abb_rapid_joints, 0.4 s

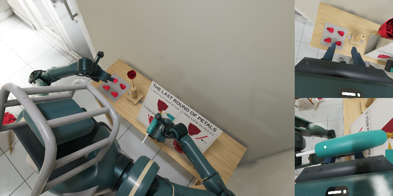R joints 41 64 -59 133 -95 60 -32, 312 -118 154, 0 61 -80, 100 0 0, 45. L joints 48 55 -38 134 -120 102 54, 415 226 247, 43 -4 -90, -8 -100 1, 49. Torso joints 445. Base. Camera 54 -255 1062, 39 25 -89, 52 -86 -1
T_ROB_R: MoveAbsJ [41.3,64.2,-59.1,132.9,-95.1,59.9,-31.9], vmax, fine, tool0;
T_ROB_R: g_MoveTo 45.3;
T_ROB_L: MoveAbsJ [47.6,55.0,-38.4,133.8,-119.9,101.9,54.2], vmax, fine, tool0;
T_ROB_L: g_MoveTo 49.1;
Set_torso [445.4];
Set_base [0.0,0.0,0.0];

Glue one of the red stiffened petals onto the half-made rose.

T_ROB_R: MoveAbsJ [41.3,64.3,-59.1,133.1,-95.2,59.9,-31.7], vmax, fine, tool0;
T_ROB_R: g_MoveTo 44.4;
T_ROB_L: MoveAbsJ [47.5,55.2,-38.2,134.0,-119.8,101.8,54.2], vmax, fine, tool0;
Set_base [-6.9,49.2,-2.2];
